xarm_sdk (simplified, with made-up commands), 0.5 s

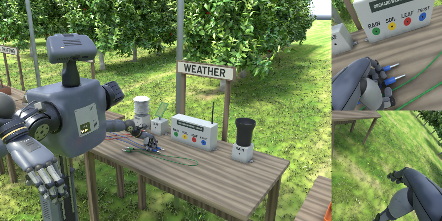R 375 -436 399, 0 0 -100, 100 0 0, 96, tips 15 -12 123, 21 106 124, 4 106 125, -13 107 122, -28 104 102. L 123 535 13, 40 -6 -91, -15 -99 0, 12, tips 17 -28 106, 17 -66 107, 6 -43 74, -10 -40 66, -21 -39 60. Base. Camera 914 -845 807, -43 84 -32, 89 46 0
right.set_servo_cartesian([375.1, -436.2, 399.2, -180.0, 0.0, 90.0])
right.set_gripper_position(850)
right.move_thumb(14.9, -12.1, 123.1)
right.move_index(21.1, 105.7, 124.2)
right.move_middle(3.9, 106.3, 125.3)
right.move_ring(-12.6, 106.7, 121.6)
right.move_little(-28.2, 104.4, 102.2)
left.set_servo_cartesian([123.4, 534.8, 12.6, -179.9, -24.0, -8.4])
left.set_gripper_position(105)
left.move_thumb(17.3, -28.0, 105.9)
left.move_index(17.4, -66.4, 107.4)
left.move_middle(6.1, -43.2, 74.3)
left.move_ring(-9.7, -40.3, 66.3)
left.move_little(-21.2, -39.1, 59.8)
base.move(0.0, 0.0, 0.0)

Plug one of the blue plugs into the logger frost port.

right.set_servo_cartesian([374.7, -436.5, 399.2, -180.0, 0.0, 90.0])
right.move_thumb(14.9, -12.0, 123.1)
left.set_servo_cartesian([121.5, 526.3, -3.5, -179.9, -24.1, -8.4])
left.set_gripper_position(104)
left.move_thumb(17.3, -28.1, 105.9)
left.move_index(17.3, -66.5, 107.3)
left.move_middle(6.0, -43.3, 75.0)
left.move_ring(-9.8, -41.0, 65.9)
left.move_little(-20.6, -38.6, 59.3)
